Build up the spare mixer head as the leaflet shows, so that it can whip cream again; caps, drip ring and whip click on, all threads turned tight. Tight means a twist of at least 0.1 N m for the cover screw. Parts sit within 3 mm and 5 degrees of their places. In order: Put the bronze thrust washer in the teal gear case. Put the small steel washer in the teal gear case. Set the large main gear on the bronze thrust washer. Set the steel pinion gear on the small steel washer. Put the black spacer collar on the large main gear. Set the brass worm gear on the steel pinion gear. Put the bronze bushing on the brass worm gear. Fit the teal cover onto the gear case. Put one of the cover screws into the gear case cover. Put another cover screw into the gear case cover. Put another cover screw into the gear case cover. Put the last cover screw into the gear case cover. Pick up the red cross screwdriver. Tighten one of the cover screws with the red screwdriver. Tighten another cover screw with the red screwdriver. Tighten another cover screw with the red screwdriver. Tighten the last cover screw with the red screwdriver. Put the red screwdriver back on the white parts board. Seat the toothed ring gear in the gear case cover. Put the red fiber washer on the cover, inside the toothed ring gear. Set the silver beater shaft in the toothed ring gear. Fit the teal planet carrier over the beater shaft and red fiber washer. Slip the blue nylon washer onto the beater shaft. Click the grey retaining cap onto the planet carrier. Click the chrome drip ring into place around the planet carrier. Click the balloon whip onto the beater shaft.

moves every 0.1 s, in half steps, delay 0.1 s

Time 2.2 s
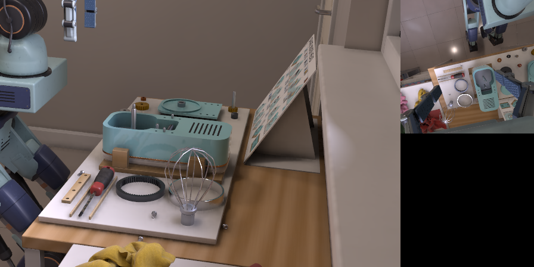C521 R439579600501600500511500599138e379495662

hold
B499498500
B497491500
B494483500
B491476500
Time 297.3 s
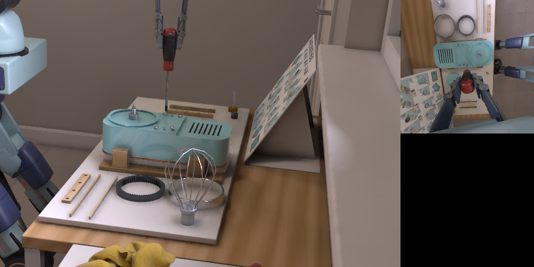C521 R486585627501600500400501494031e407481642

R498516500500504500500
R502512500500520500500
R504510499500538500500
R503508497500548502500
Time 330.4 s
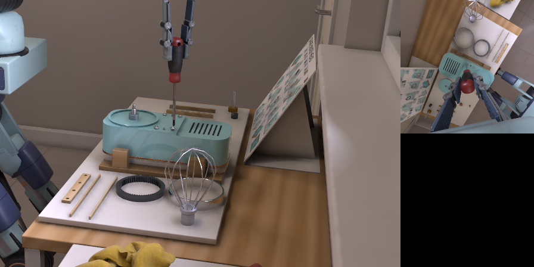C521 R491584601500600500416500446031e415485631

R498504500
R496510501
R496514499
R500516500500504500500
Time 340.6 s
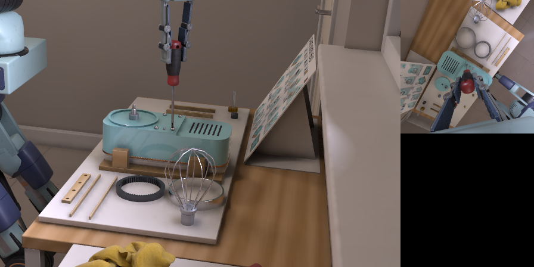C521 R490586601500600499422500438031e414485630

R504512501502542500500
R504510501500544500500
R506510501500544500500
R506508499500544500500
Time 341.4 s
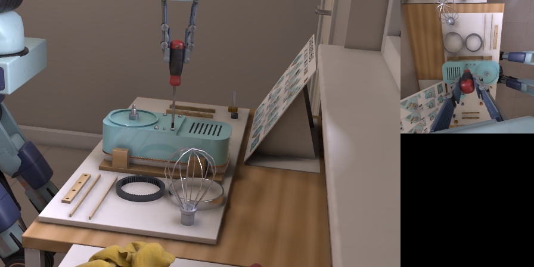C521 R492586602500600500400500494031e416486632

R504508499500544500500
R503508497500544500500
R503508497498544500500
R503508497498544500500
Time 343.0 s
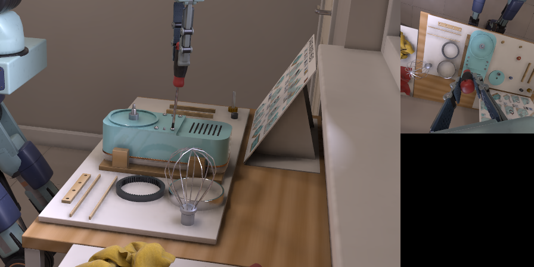C521 R494586599500600501469499595031e421488635

R499510496498542500500
R499508496498544500500
R499508494498544500500
R499508494498544502500
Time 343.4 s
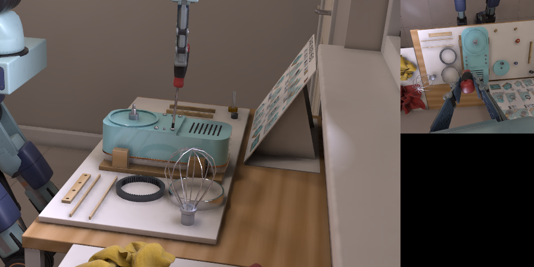C521 R494586599501600501501499600031e421488636

R499508496498544502500
R499508496496544501500
R497508497498544500500
R497508495498544500500
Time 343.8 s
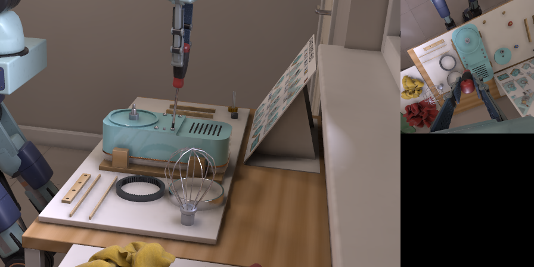C521 R494586598500600501533499594031e422488637

R497508495498544500500
R497508497498544502500
R497508497498544502500
R497508497498542502500
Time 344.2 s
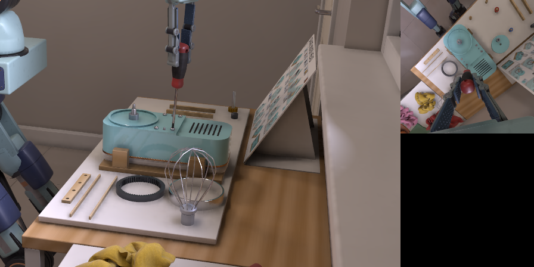C521 R493586597501600501562499579031e422488638

R495510497498544500500
R495508497498544500500
R496508499498542502500
R498508498498544502500
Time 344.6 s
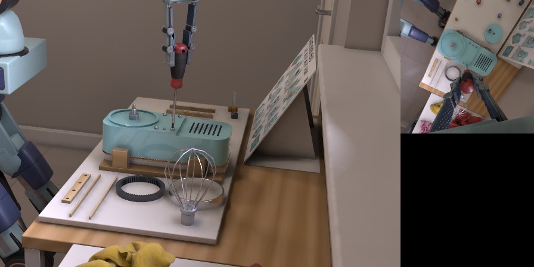C521 R492586597501600501584499555031e423488640

R496508499498544502500
R496508499498544500500
R496510499498544500500
R496510499498544502500
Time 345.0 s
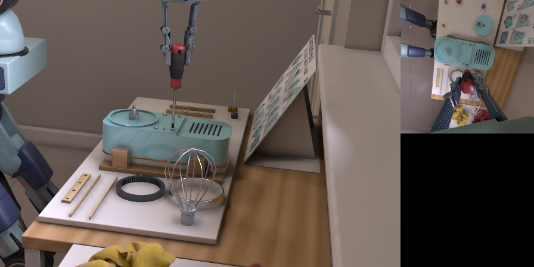C521 R492586597501600501597499525031e423488641

R496508499498544502500
R496508501498544500500
R496508501498544500500
R496508501498544502500
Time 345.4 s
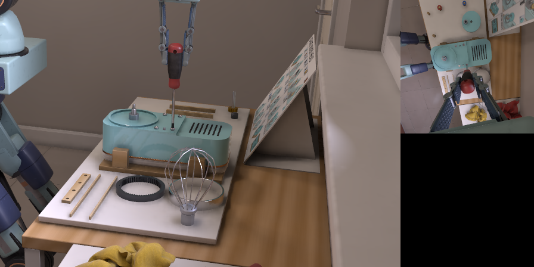C521 R491586597501600501600499492031e423488643

R498508500498544502500
R497508503498542500500
R497508503498544500500
R497508503498544500500
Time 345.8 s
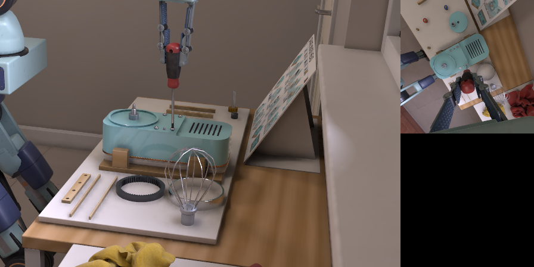C521 R490586597501600501592500461031e423489645

R498508502498544502500
R498508502498542502500
R498508500498526500500
hold
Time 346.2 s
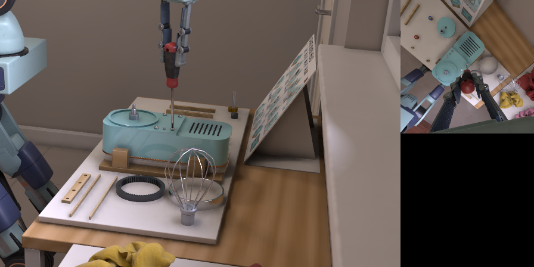C521 R489586598500600500575500434031e424489647

hold
hold
R502496500
R502488500498494500500
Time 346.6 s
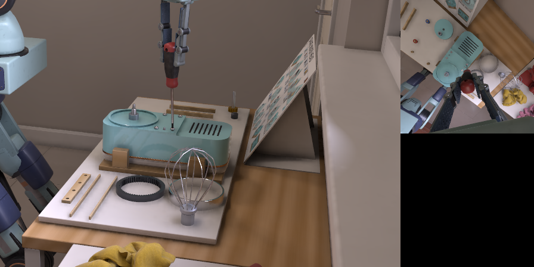C521 R489586598501600500572500431031e424489647

R500486500500456500500
R498494502502416500500
R500500502500400500500
R501500504500398500500
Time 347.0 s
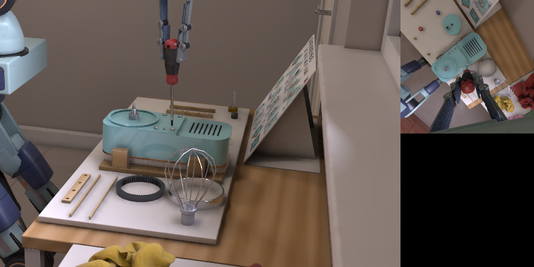C521 R489584598500600500591500458031e422488645

R501498504502398500500
R500500502502396500500
R500502502500396500500
R501500504500396500500
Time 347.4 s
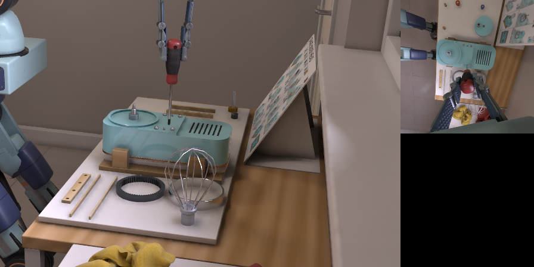C521 R489584598500600500594500534031e420487642

R498498502500396500500
R500500502502398500500
R501500504502398500500
R501500504500396500500
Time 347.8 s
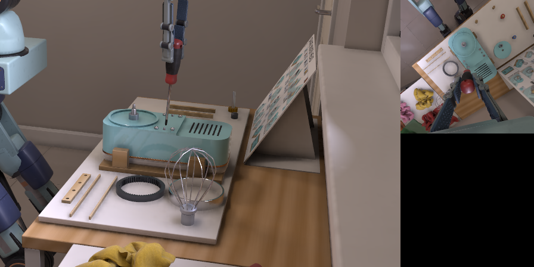C521 R489584599500600500542500591031e418486638

R498500502500396500500
R500500502502398500500e497498495
R500500502502398500500
R501500504500396500500
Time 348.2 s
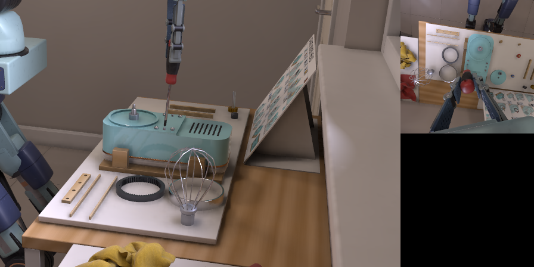C521 R490585599500600500465500594031e417485636

R498500502500396498500
R501498504502396498500
R501498504502396500500
R501500504500396500500
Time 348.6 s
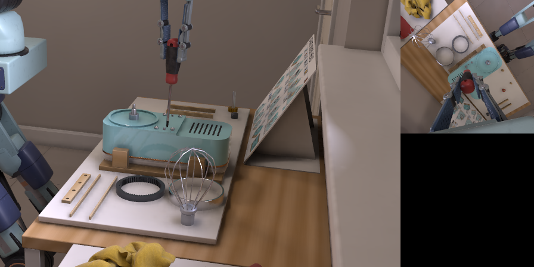C521 R490584600500600500409500540031e415485634

R500500502500398498500
R498500502502396498500
R498500502502396500500
R501500504500404500500
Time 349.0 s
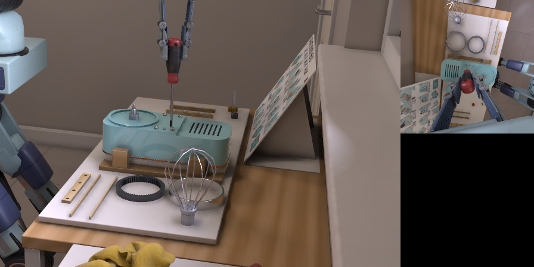C521 R490584601500600500407500464031e414485631

R500500502500440500500
R500500500
hold
R500498500500500500500
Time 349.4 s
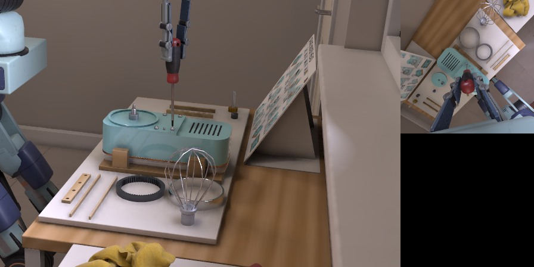C521 R490585601500600500433500426031e414485629

hold
R500500500
R500504500
R500510498
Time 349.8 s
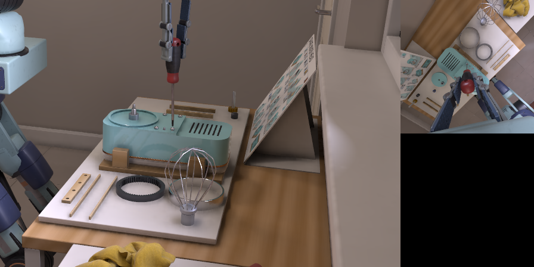C521 R490584601500600500433500426031e413485629

R500514498
R500516500500502500500
R502512502500518500500
R504510501500534500500
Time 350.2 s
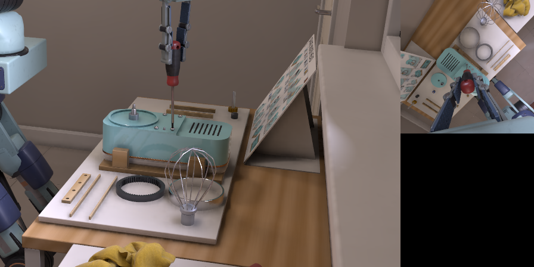C521 R490586601500600500433500426031e414485629

R504510501500540500500
R504508501500542500500
R504508501500544500500
R504508501500544500500
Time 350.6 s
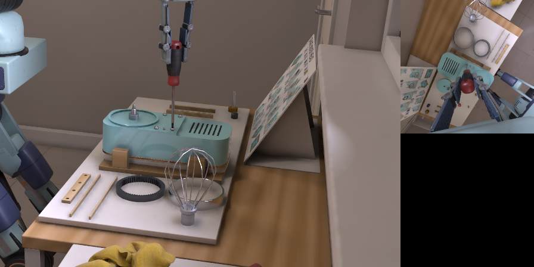C521 R490586601500600500415500447031e415486630

R504508501500542500500
R506508501500542500500
R506508499500542500500
R504508499500542500500
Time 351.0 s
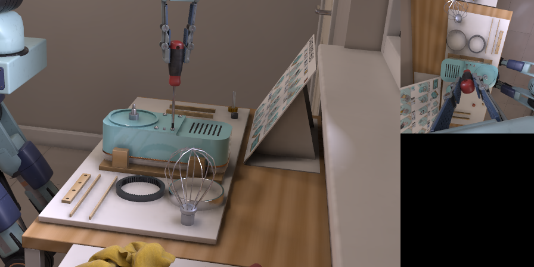C521 R491586602500600500403500477031e416486631

R504508499498542498500
R504508499498542498500
R505508497500542500500
R505510497500542500500
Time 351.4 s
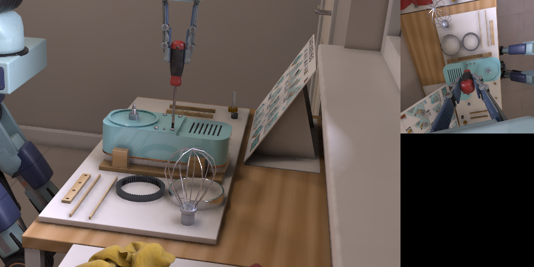C521 R492586602500600500400500508031e417486632

R503508497498542498500
R503508497498542498500
R503508497498544500500
R505508495498544500500
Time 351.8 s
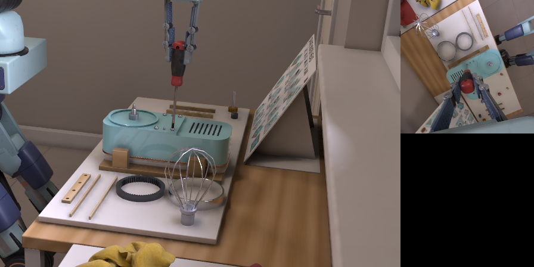C521 R493586601500600500408500539031e418487633

R503508495498542498500
R503508495498542498500
R503508495498542500500
R503508495498542500500
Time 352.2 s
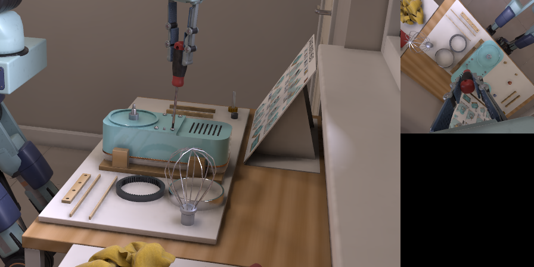C521 R493586601500600501425500566031e419487633

R501508496498542498500
R501508496498542498500
R503508495498542500500
R503508495498542500500
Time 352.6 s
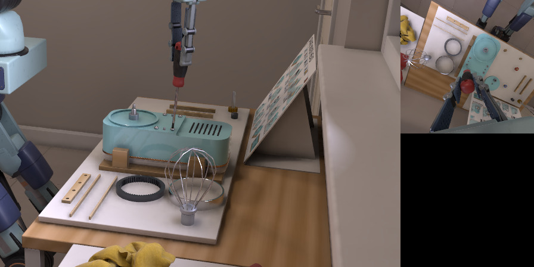C521 R494586600500600501449500586031e420487634

R501508496498542500500
R501508494498542500500
R501508494498544500500
R499508494498544500500
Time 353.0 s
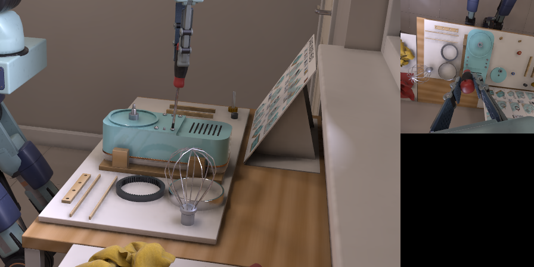C521 R494586599500600501478499598031e421488635

R499508496498542500500
R499508496498542500500
R499508496498542500500
R499508496498542500500
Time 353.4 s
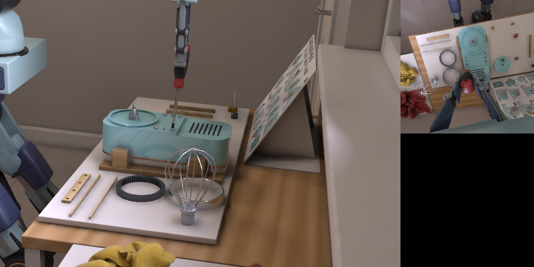C521 R494586598500600501510499599031e422488636

R499508496498542500500
R499508494498544500500
R499508496498542500500
R497508497498542500500
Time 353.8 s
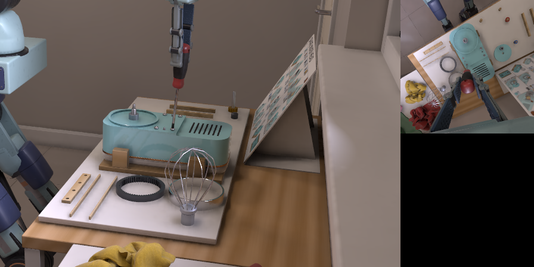C521 R494586598500600501541499591031e422488637

R497508497498542500500
R497508497498542500500
R497508497498542500500
R497508497498542500500
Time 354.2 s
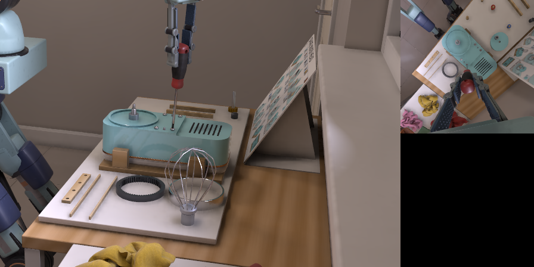C521 R493586597500600501567499574031e423488638

R497510497498542500500
R498508498498542500500
R498508498496544501500
R498508498498544500500
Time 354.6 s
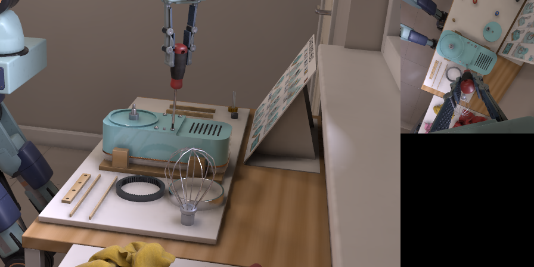C521 R492586597500600501587499550031e423488640

R497508497498542500500
R496508499498542500500
R496508499498544500500
R496510501498542500500
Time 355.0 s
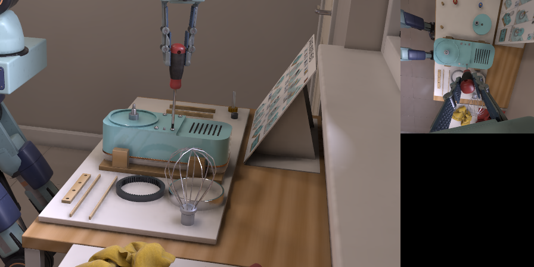C521 R492586596500600501598500520031e423488641

R498508500498542500500
R498508500498542500500
R498508500498542500500
R496508501498542500500
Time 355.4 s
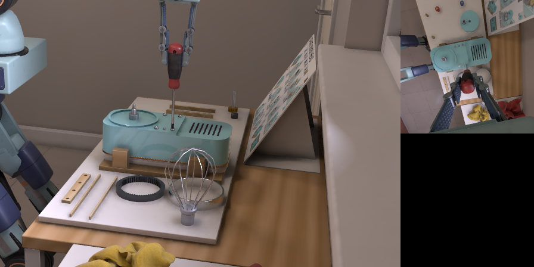C521 R491586597500600501599500488031e424489643

R498508500498542500500
R498508500498540500500
R498508500498526500500
R500508500
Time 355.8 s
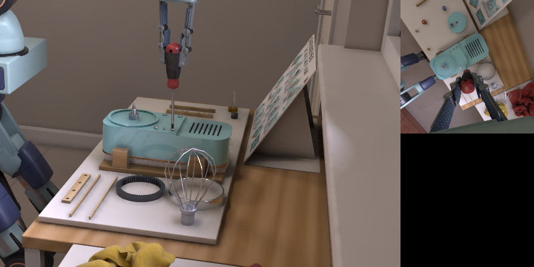C521 R490586597500600501591500459031e424489645

hold
hold
R500496500
R500488500498494498500
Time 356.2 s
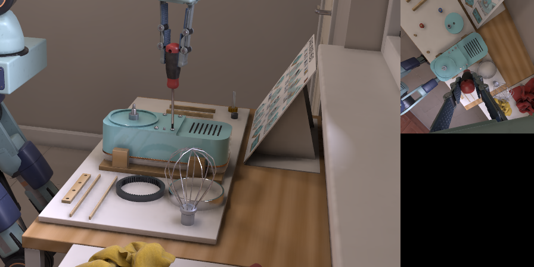C521 R490586597500600501589500455031e424489645

R500486500498456498500
R498494502500416500500
R503500503502400500500
R503500503502398500500
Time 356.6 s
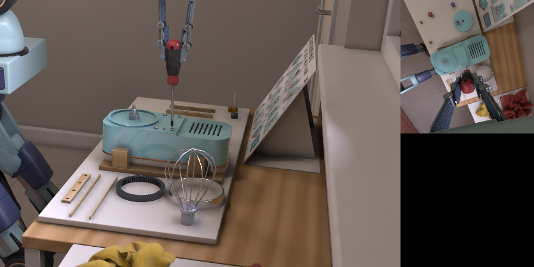C521 R490585597500600500599500487031e422487644

R503498503500396500500
R502500502500396500500
R503500503500396500500
R501500504500398500500
